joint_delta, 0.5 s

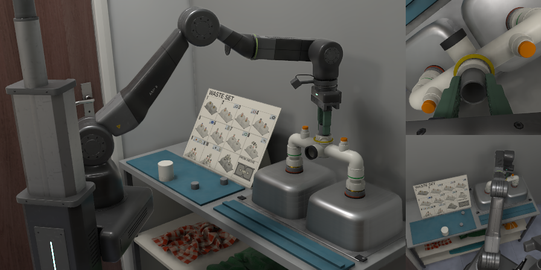R joints 63 54 43 0 82 6, 311 -629 281, 0 0 -100, 93 36 0, 29. Torso joints 470. Base. Camera -1184 -648 781, 91 24 -33, 24 -97 -5

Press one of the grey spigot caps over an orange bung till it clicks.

R500494491500516500512 B500500500
